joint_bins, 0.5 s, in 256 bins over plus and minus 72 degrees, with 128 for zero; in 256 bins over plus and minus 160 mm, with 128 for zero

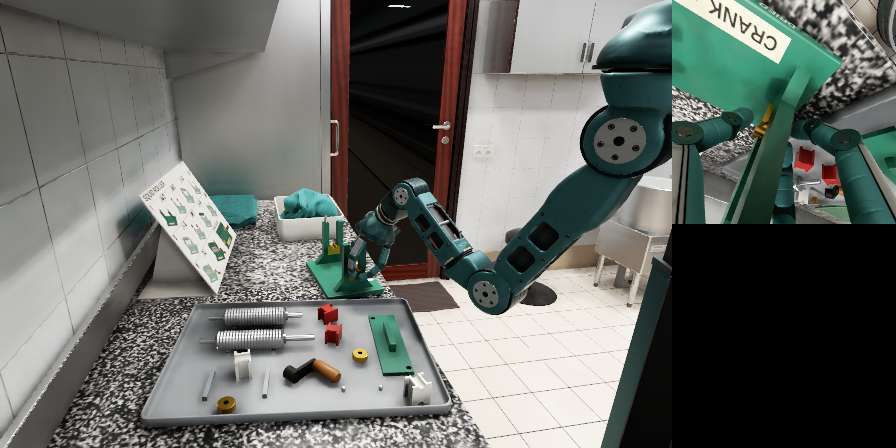R joints 40 22 108 2 -84 -147, 489 -269 907, 37 18 -91, -45 90 0, 32, tips 0 -43 152, 13 7 152, -13 7 152. Torso joints 645. Base. Camera 417 651 1358, 13 -93 -33, -99 -14 1

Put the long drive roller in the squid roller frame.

132 133 138 131 113 126 53 128 128 128 128 128 128 128 128 128 128 128 128 128
